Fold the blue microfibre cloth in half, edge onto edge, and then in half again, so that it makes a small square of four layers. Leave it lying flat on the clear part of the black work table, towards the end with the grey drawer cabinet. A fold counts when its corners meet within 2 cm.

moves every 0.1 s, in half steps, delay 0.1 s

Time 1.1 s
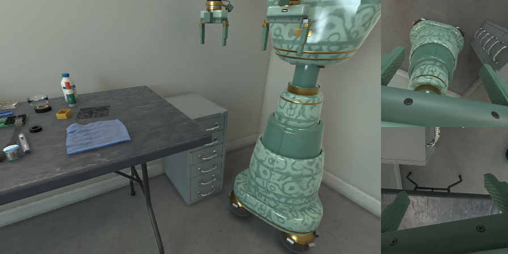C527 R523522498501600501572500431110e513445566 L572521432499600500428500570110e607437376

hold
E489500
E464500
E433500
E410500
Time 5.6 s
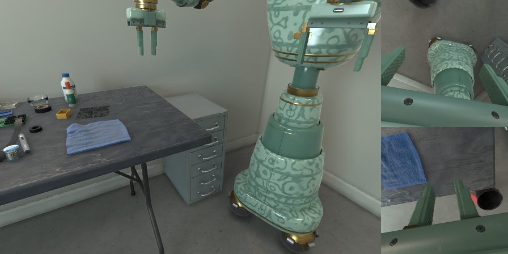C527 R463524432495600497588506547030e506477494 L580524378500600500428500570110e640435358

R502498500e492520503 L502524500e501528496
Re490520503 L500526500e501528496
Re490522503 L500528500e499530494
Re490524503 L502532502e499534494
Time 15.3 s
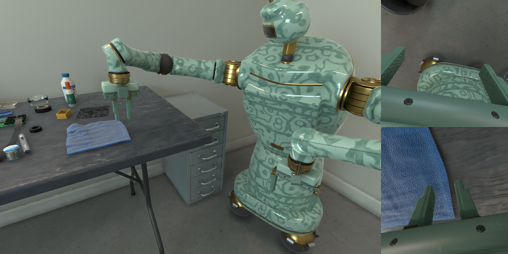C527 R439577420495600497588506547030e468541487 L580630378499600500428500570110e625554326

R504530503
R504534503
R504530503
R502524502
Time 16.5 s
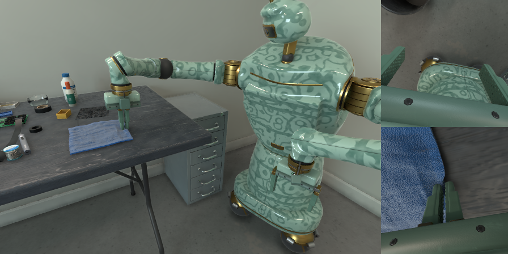C527 R439586420495600497588506548005e468546488 L580630379499600500428500570110e625554326

R490506497
R492506497
R496506497
hold
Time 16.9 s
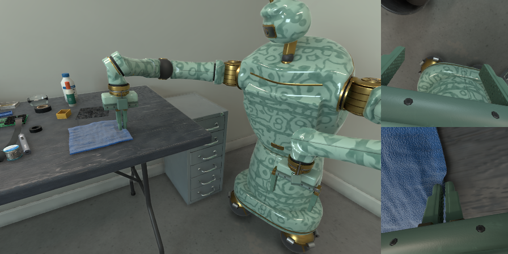C527 R437586419495600497588506547005e468546487 L580630379499600500428500570110e625554326

R498506500
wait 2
R502500502
R506494503
R515486508
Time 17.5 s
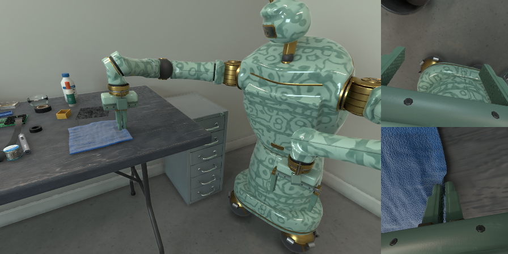C527 R438586419495600497588506547005e468545487 L580630378500600500428500570110e625554326

R526480514500500502495
R536482519
R543486524498500502500
R547490525497500504500
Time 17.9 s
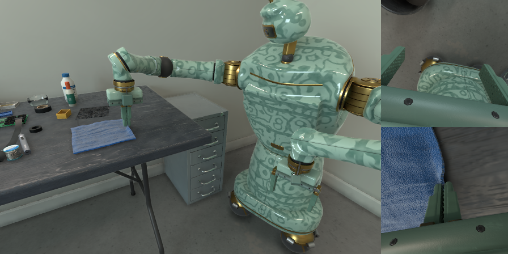C527 R443583422494600497588507548002e468544493 L580630378499600500428500570110e625554326

R545490525
R536492519500500502500
R522494513
R511496508
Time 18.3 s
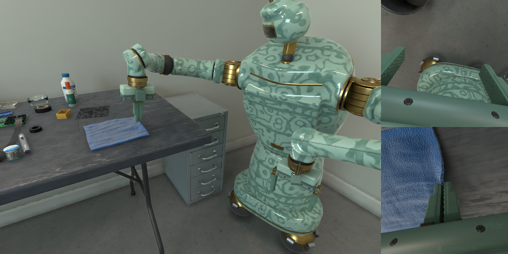C527 R452581427491600496588510547002e469543499 L580630378499600500428500570110e625554326

R506498503
hold
hold
R491492495
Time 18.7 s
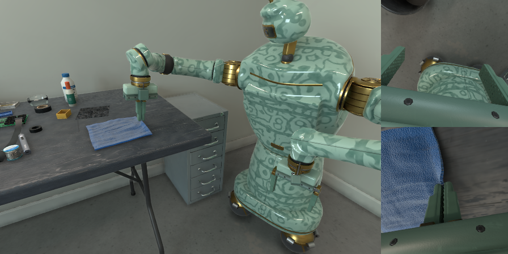C527 R453581428492600496588509547002e469543500 L580630378499600500428500570110e625554326

R479484489498498502500
R464476481497496504500
R449472474497496506500
R442476469497496508500
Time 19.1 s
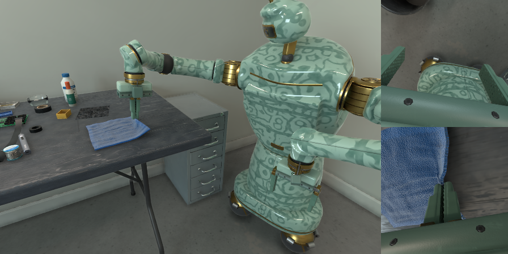C527 R445577423490599495586511549002e468541494 L580630378499600500428500570110e625554326

R438480467495494509500
R434486464494496511500
R434492464492498513500
R436502466492498513500
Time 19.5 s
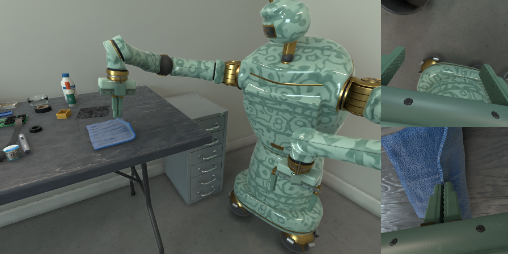C527 R431574416484598490584518551002e468542484 L580630378499600500428500570110e625554326

R438512467492498513500
R444522470494500511500
R453528475494500511500
R464530483
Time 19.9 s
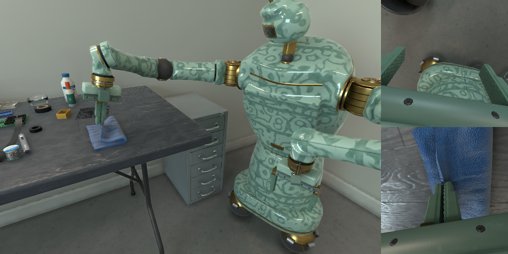C527 R419579409478597486582526551002e469545476 L580630378499600500428500570110e625554326

R473528488497500506510
R483522491497500504506
R489512492497500504515
R491504495
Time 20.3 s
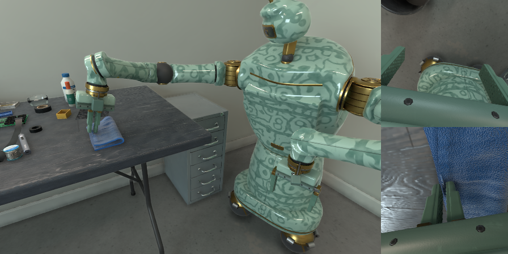C527 R415583407476596485581529551006e469548473 L580630378500600500428500570110e625554326

R491498495500500502522
R489494494
R489490492
R491478495
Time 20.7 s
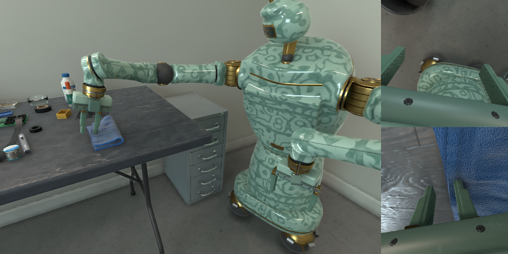C527 R413583405475596485581529550028e470547469 L580630378500600500428500570110e625554326

R496464497
R500462500
R502470500
R502484500
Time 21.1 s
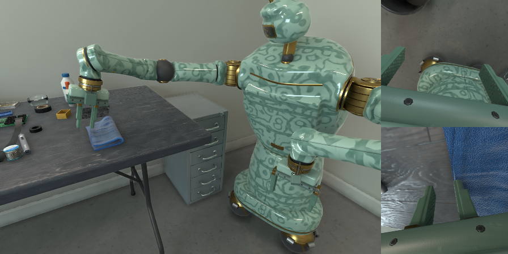C527 R412576405475596485581529551028e471543467 L580630378499600500428500570110e625554326

R500494502
hold
hold
R508496497504488503500
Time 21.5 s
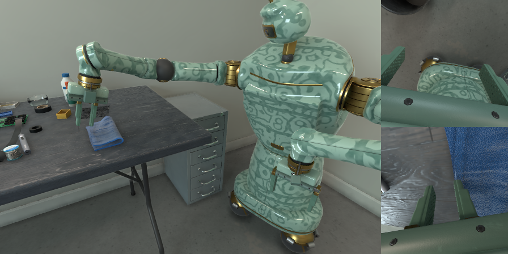C527 R412575405475596485581529550028e471543467 L580630378500600500428500570110e625554326

R515494492509474505500
R522490485517456511500e502492498
R529488480520442513500
R533486479522436515500
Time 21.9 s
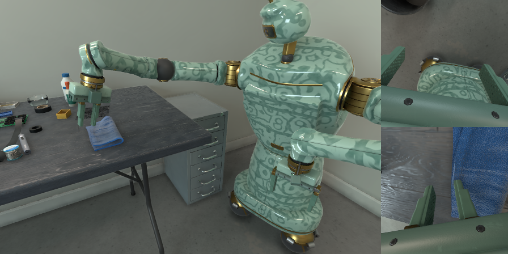C527 R416574402473595487560527575028e471542466 L580630378500600500428500570110e625554326

R536488477524432516503
R536492475524432516500
R536496475524432516500
R534500477524432516500
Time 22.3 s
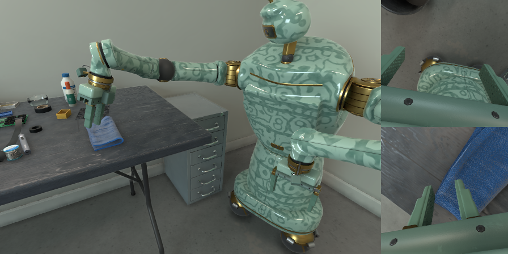C527 R424573397467594489511515598031e471543465 L580630378500600500428500570110e625554326

R534502477524432514500
R534504477524434514500
R532506476522436515503
R525504483518450513500
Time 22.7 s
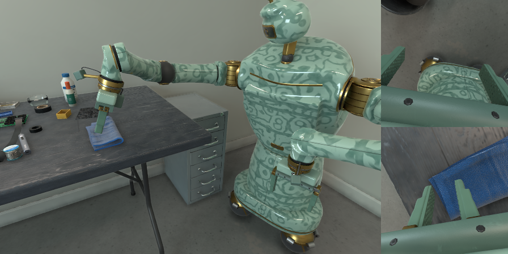C527 R431574391463592488462496592034e471546464 L580630378500600500428500570110e625554326

R518502488513466508500
R509500493506484503500
hold
hold
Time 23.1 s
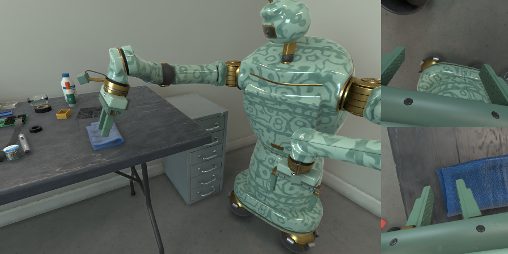C527 R433574389462592488448490585034e472547463 L580630378499600500428500570110e625554326

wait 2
R492498515498500502500
R481498532495502503495
R466498554491506505500e484504556
R453498570489508504496
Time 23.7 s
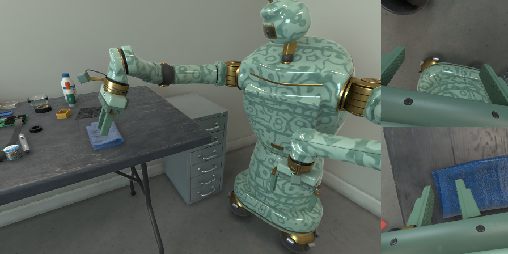C527 R430574394460591486449491586029e470548470 L580630378499600500428500570110e625554326

R446500579489508506500
R446502581489508506497
R446502577489508506500
R451504572489508506500
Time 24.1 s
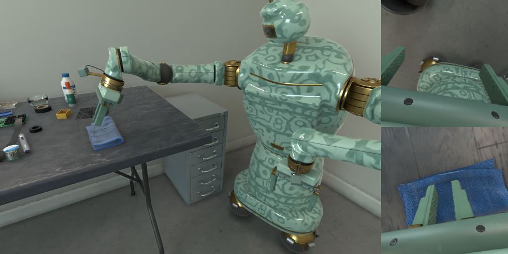C527 R418575411455587481455496589022e467551487 L580630378499600500428500570110e625554326

R461516561492506503500
R469528546496504501500
R480532527
R490530515
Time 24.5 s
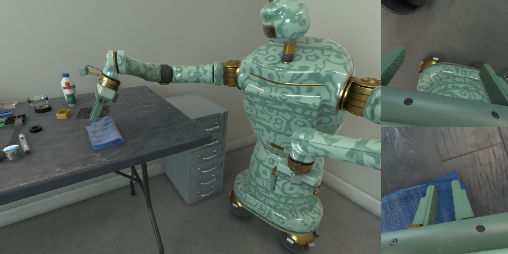C527 R410579422453585478458500591022e468555496 L580630378499600500428500570110e625554326

R497522508
R500516502500500500492
R502510498
R502504498500500500493
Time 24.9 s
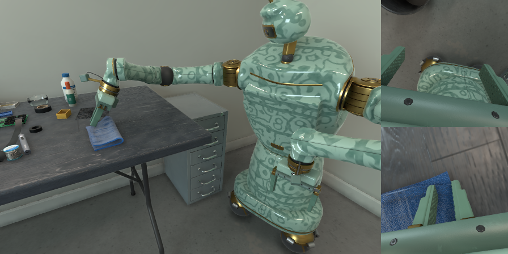C527 R409584423452585478458500591015e468556497 L580630378499600500428500570110e625554326

R503500496
R503500494500500500495
R505500495
R505500497
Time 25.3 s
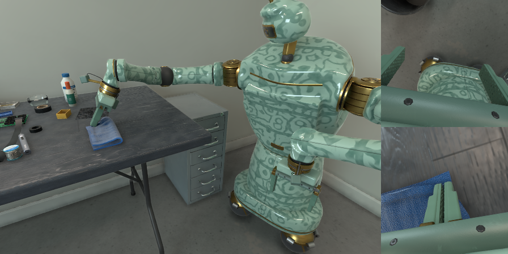C527 R410584422452585478458500591003e468556496 L580630378499600500428500570110e625554326

R503500496
hold
hold
hold
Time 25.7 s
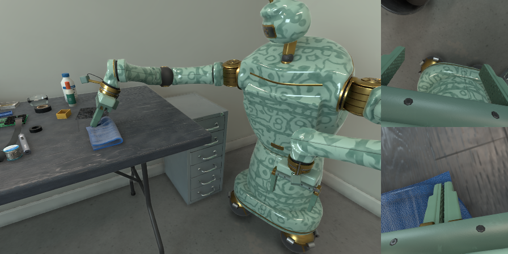C527 R410584422452585478458500591003e468556496 L580630378499600500428500570110e625554326

R500494500
R500484498500498500500
R497476493500492500500
R494472489500486502500
R494476489500484502500
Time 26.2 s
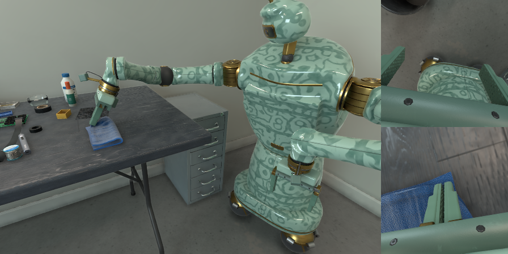C527 R409581421453585477455500589003e468555494 L580630378500600500428500570110e625554326

R493484491500486500500
R495492495500492500500
hold
hold
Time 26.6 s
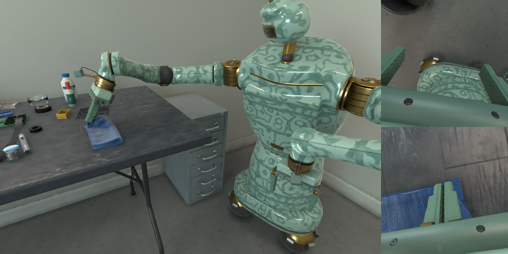C527 R408579419455585473448500585003e468554493 L580630378500600500428500570110e625554326

R502498502
R502498502500498500500
R498502500500494500500
R492506497500490500500
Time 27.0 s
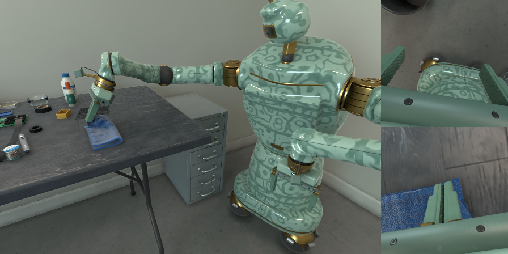C527 R408579419456585472446499584003e468555493 L580630378499600500428500570110e625554326

R491514495500490500500
R493520495500490500500
R494520497
R498514502
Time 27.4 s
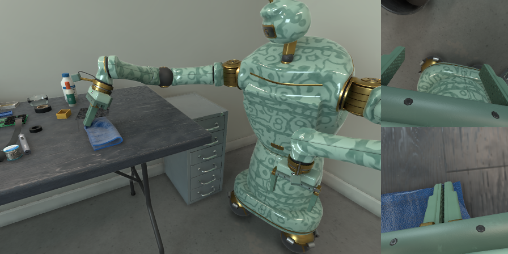C527 R406583418458585470441500581003e468556492 L580630378500600500428500570110e625554326

R500506502
hold
hold
R500500502500500500510
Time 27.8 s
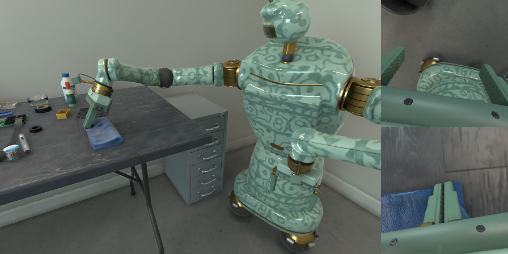C527 R406584418458585470441500581003e468557493 L580630378499600500428500570110e625554326

R499500504500500500512
R497498506
R497498508500500500510
R495498509
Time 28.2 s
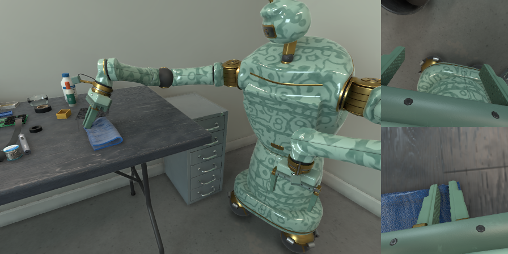C527 R405584419458585470441500581025e468557493 L580630378499600500428500570110e625554326

R495496509500500500504
R499486506
R504476501500500502504
R513466492e498482498
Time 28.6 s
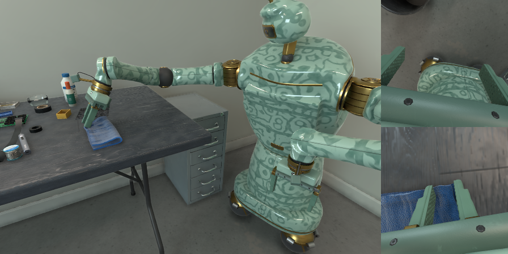C527 R405582420457585470441499581033e468556493 L580630378500600500428500570110e625554326

R522460485
R522462485
R516472488
R507486493
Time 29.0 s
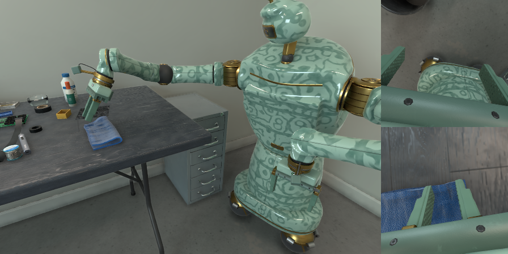C527 R409574417457585470441499581033e468552492 L580630378499600500428500570110e625554326

R502494498
hold
hold
R512498490502500498500
R524498475505500497500
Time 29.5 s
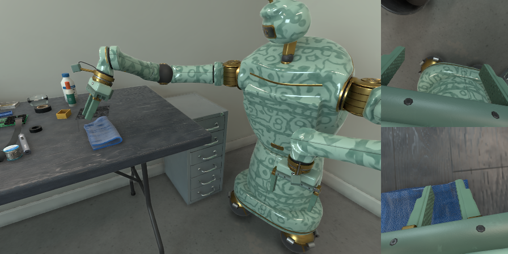C527 R409574416457585470441499581033e467552491 L580630378500600500428500570110e625554326

R539500457507502497500
R551500443508504497500
R556498435511504496500
R558498434513502494500
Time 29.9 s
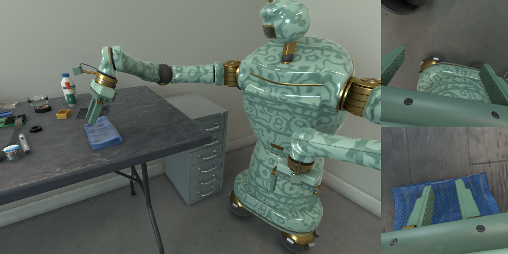C527 R418574406459588475443496582033e468550480 L580630378500600500428500570110e625554326

R558500436513502496500
R555500439511504496500
R543498452508502497500
R531498468505502497500
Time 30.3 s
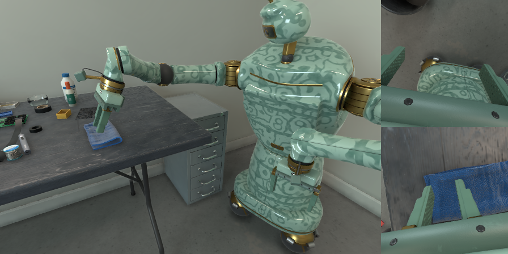C527 R429574392462591484444491582033e471547466 L580630378500600500428500570110e625554326

R514498486502500498500
hold
hold
R500508500495500503500
